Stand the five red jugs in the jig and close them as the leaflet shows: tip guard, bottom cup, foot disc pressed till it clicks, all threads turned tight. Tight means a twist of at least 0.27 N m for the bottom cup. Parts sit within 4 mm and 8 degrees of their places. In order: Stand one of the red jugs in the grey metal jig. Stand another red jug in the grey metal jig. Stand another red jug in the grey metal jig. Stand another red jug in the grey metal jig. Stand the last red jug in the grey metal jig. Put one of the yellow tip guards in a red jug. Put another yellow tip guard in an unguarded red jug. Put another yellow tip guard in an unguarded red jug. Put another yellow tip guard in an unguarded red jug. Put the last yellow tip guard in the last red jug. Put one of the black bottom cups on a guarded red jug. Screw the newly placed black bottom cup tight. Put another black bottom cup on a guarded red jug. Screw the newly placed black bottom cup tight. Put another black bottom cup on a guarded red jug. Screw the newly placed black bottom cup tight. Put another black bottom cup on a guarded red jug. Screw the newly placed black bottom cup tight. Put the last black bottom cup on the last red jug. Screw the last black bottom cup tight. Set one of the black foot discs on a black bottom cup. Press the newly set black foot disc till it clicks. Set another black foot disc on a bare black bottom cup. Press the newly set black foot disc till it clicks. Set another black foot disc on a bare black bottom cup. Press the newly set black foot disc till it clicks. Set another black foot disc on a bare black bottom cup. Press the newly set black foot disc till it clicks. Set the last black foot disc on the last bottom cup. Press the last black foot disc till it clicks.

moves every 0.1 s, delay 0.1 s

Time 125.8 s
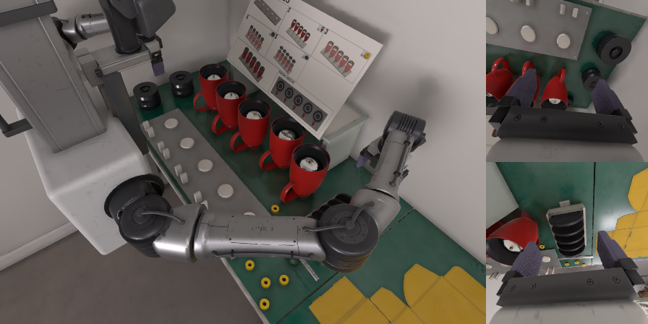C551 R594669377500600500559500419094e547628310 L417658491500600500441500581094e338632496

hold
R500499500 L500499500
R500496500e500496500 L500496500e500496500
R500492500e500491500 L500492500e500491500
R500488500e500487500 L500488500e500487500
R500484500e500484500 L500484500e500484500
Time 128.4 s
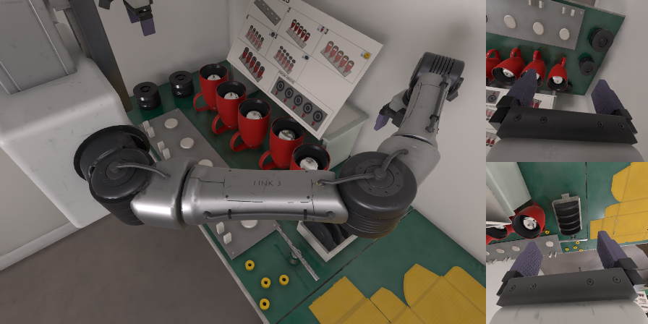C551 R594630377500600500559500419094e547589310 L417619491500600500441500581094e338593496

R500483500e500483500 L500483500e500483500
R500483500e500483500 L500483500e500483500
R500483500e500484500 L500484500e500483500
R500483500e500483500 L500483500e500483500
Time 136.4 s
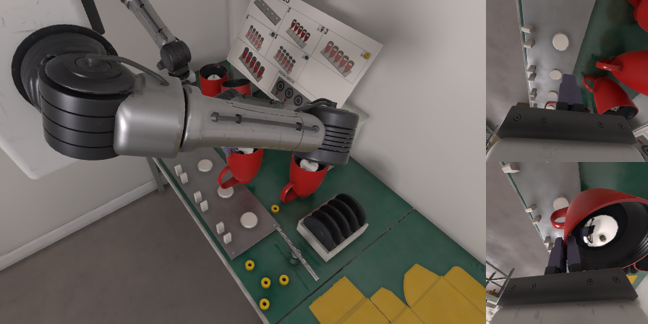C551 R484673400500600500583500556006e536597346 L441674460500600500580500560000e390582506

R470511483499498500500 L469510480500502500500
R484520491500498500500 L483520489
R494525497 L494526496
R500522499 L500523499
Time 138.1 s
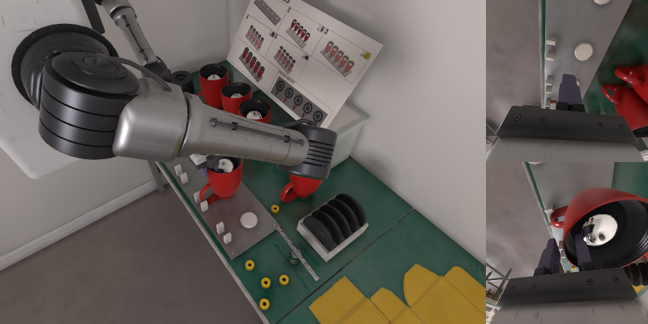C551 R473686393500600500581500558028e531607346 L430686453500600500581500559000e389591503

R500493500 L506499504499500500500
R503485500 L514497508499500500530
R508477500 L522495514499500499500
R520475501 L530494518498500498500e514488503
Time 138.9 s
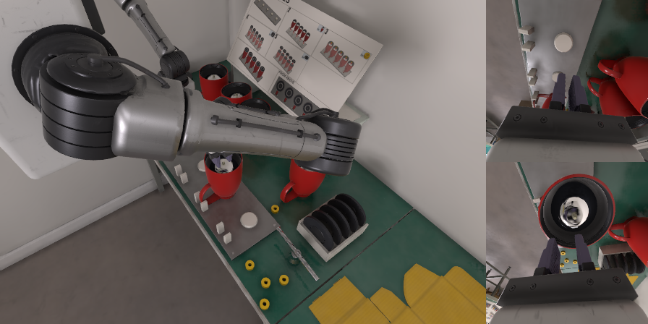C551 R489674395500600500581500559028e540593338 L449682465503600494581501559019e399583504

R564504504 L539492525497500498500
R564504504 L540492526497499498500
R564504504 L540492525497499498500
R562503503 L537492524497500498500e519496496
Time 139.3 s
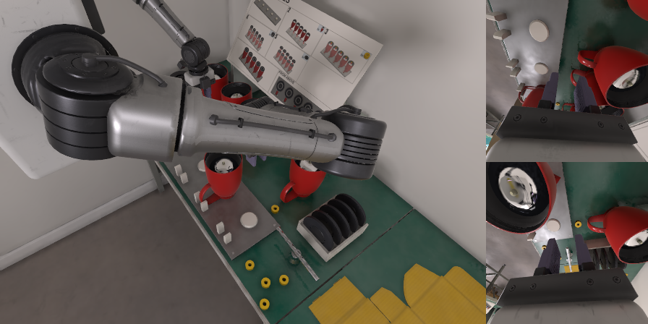C551 R513676396500600500581500559028e543588332 L464679474505599491581502559030e404582504

R559502503501499500500 L532493521497500499500
R549501503 L525495516498500499500
R534502502e501496502 L516497510
R518502501 L508498505
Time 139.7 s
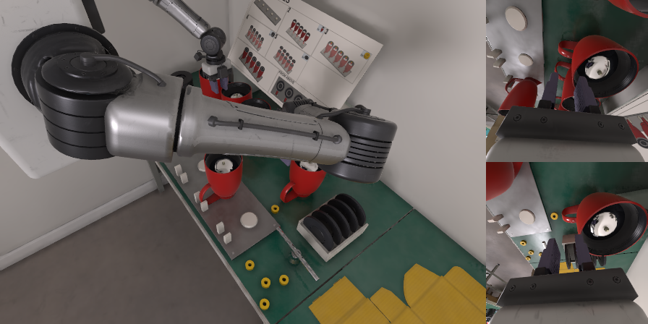C551 R540677398499600500580500560028e544585330 L479676484507599486581502559030e412581502

hold
R501500500
L499501500
hold
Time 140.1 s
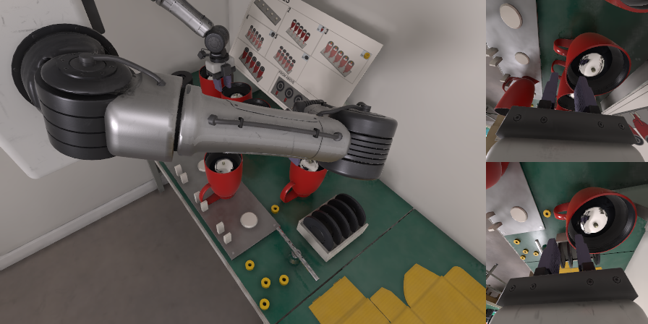C551 R543677398500600500580500560028e544585330 L480676485507599486581502559030e412581502

R500504500 L500504500500499500500
R501512500500502500500 L501512498501497499500
R501520500 L502520496501497499500
R501526500500502500500 L503526496501497500500
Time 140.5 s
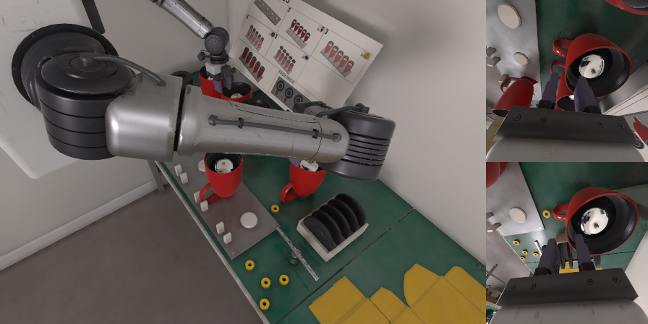C551 R543680398500600500581500559028e543588331 L480679484508599487579501561030e414584500

R501525500 L503525497
R501518500 L502518498
R500509500500500499472 L501509499501500500470e505503497
Le504499499
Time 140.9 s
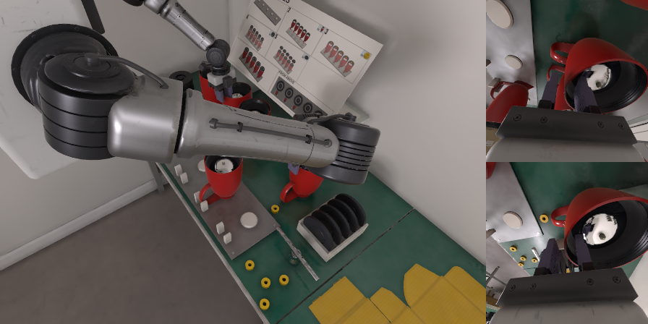C551 R543689398500600500582500558028e541593333 L481688483508599488578501563030e416589498

hold
hold
hold
hold
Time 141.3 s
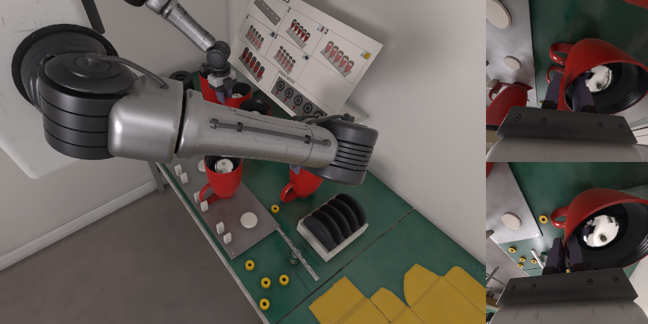C551 R543690398500600500582500558007e541593334 L481688483508599489578501563019e417589498

hold
hold
R500499500
R499496499 L499499501502500501500
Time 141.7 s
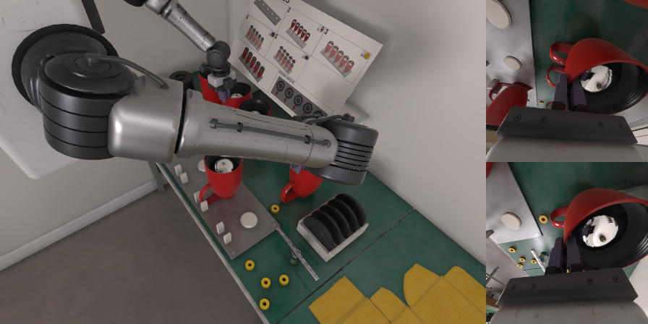C551 R543690398500600500582500558006e541593334 L481688483508599489578501563006e417589498

R495490492 L498498502504500503500
R488483482 L497496503507500505500
R480478473e509482471 L491493499507500504500
R473478469e507483470 L478491491505501503500
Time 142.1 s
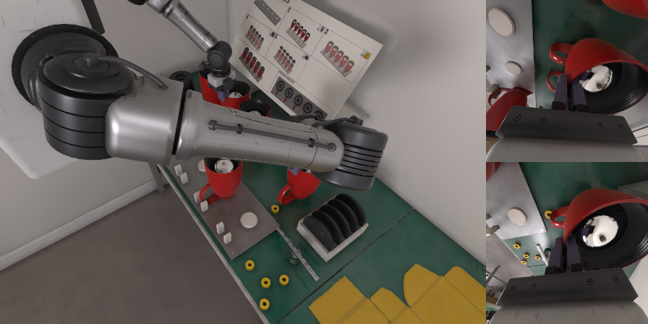C551 R540685393500600500582500558006e542590329 L480688484502600496578501563006e419588497

R465482470e504488471 L464489485503501502500
R460485472e501494475 L456486478
R457487475e500497479 L453486473500501500500
R456487475e499499482 L454485471500502500500e462499510
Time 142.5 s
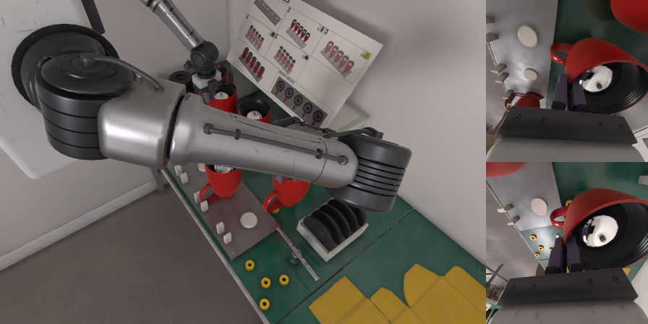C551 R525677380501600500582499557006e544585317 L464683476500600500578500562006e412583502

R455488476500499501500 L455484470500502500500e462503507
R455488475 L455484468500502500500
R457492477 L457486469
R459497480 L458488470499501500500
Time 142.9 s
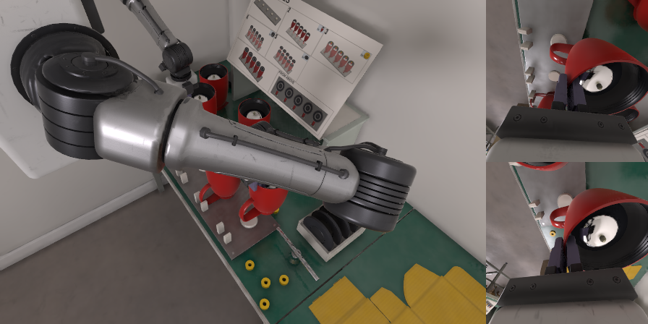C551 R503672368500600500581500558006e543587308 L443676461500600500580500560006e393582505

R467507486 L463495475499502500500
R481518493 L472505482
R493524498 L485515489
R499523500 L494522495
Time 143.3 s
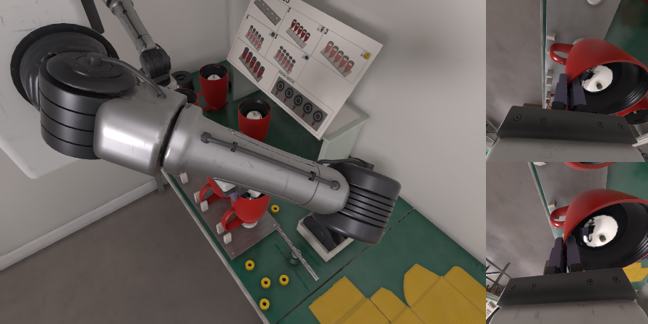C551 R494677364499600500581501558006e541592308 L431676453500600499581500558006e387584505

R500519500e497509506 L499523499
R501514500 L501517500e499515495
R501508501 L501511501e496512496
R500504500 L500506501
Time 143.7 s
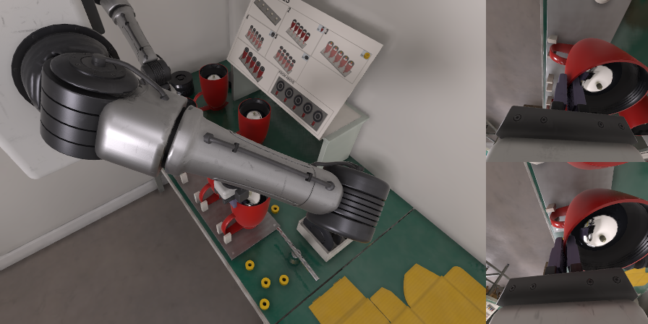C551 R494686364499600500581501558006e539597311 L430685452500600500581501558006e387592503

R500502500 L500503500
L501500500
R501499500
hold
hold
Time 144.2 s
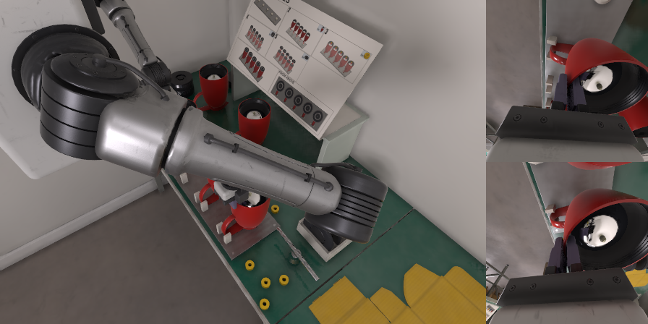C551 R494686364499600500581501558006e539598311 L430686452500600500581500558006e387592503

R500500500500500499522 L500500500500500500522
hold
hold
hold
hold
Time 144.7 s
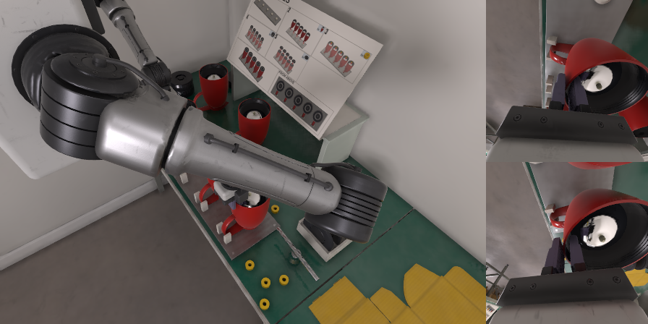C551 R494686364500600500581500558018e539598311 L430686452500600500581500558015e387592503

R500500500
R500498500 L500498500
R500494500 L500493500
R500488502 L501486502500498500500
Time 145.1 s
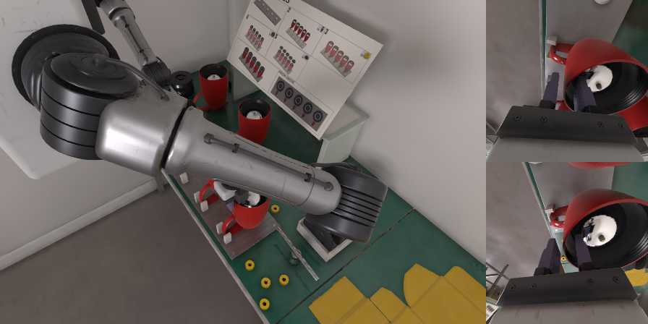C551 R494686364500600500581500558028e539598311 L430686452500600500581500558028e387592503

R500482506 L502479506500493500500
R500479514500500500503 L504476512500485500503
R499479524 L507479520500475500500
R499483535500501500500 L510486528500465500500
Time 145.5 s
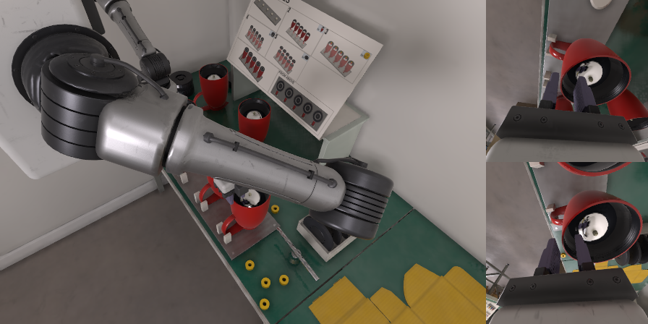C551 R494679367500600500581500558028e541595312 L431678455500600500574500567028e383588504

R499489546 L513493534500457500500
R500495553500501500500e498500547 L514497537500453500500e491494501
R501498556500502500500e496500549 L514499538500453500500
R502500557 L516500538501453500500
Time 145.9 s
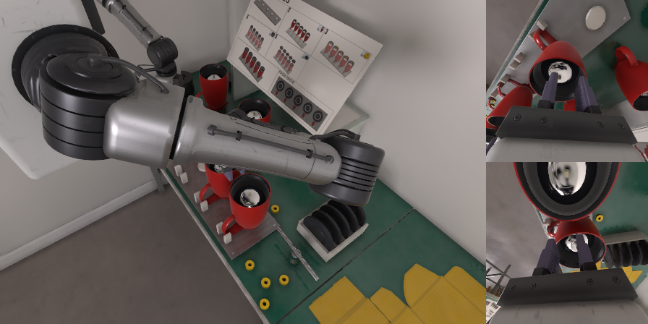C551 R493674388500600500582500557031e540594333 L437674471500600500515500599031e377584505

R502501556500501500500 L514502537500453500500
R503501556500501500500 L514501537500453500500
R504502557501502500500 L514501539500452500500e504501500
R504503556 L515502538501452500500e507501500
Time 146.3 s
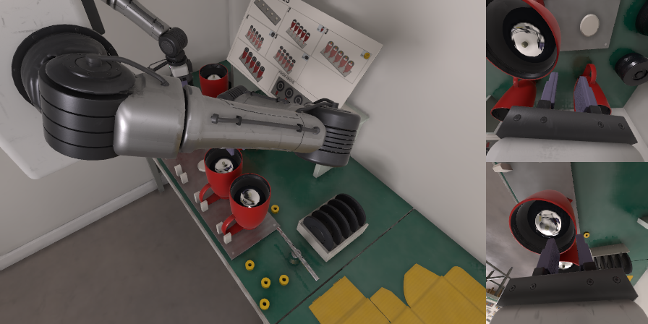C551 R494674409500600499583500555031e536596347 L442674485500600500455500590031e376585505

R504503555 L515502538501453500500e507504499
R504503556500501500500 L514503537500453500500e508505499
R505503556500502500500 L513503538500453500500e510505499
R505502554 L512503537501454500500e511506499
